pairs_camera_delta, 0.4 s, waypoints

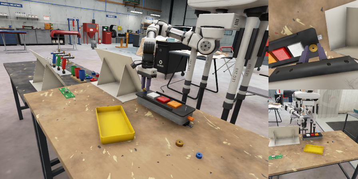R 63 -9 905, -6 93 36, -61 -32 72, 27. Base. Camera 407, 6 -93 -36

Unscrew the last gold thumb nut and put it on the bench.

position x=+0 y=+0 z=+0 rotation rx=+2.7 ry=-40.3 rz=-15.5 grip=-6
